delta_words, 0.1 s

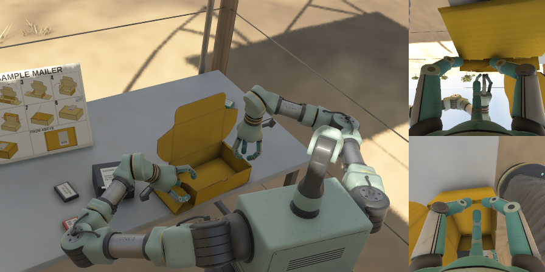R 285 1193 1430, -1 100 2, 1 2 -100, 20, tips 0 -19 146, 16 9 145, -14 8 145. L 85 1213 1273, 68 61 40, -70 38 60, 58, tips 0 36 146, 32 -19 147, -33 -19 147. Base. Camera 1291, 8 62 78, 99 -12 0

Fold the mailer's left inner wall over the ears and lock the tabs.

R left 10 down 46 near 3 tipnear 1 open 13t500495501i505502502m494504502 L left 2 down 7 away 1 tipaway 1 tipright 2 open 2t500504501i499500500m500500500 B500500500
